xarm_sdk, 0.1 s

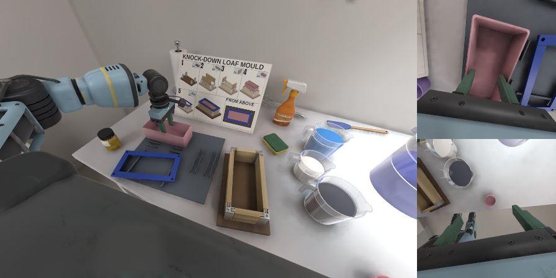R 298 -354 312, 0 0 -100, 0 -100 0, 110. L 525 363 65, 0 -1 -100, -100 -2 0, 50. Base. Head 20 47. Camera 129 27 510, 64 23 -73, 34 -94 0
right.set_servo_cartesian([298.1, -354.1, 312.3, -180.0, -0.2, 0.1])
right.set_gripper_position(850)
left.set_servo_cartesian([524.9, 363.4, 64.6, -179.8, -0.3, -88.6])
left.set_gripper_position(386)
base.move(0.0, 0.0, 0.0)
head.move(20.0, 46.7)

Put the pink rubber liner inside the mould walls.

right.set_servo_cartesian([298.0, -354.1, 312.3, -180.0, -0.2, 0.1])
left.set_servo_cartesian([524.0, 363.8, 63.7, -179.7, -0.3, -88.6])
left.set_gripper_position(471)
base.move(0.0, -0.1, 0.0)
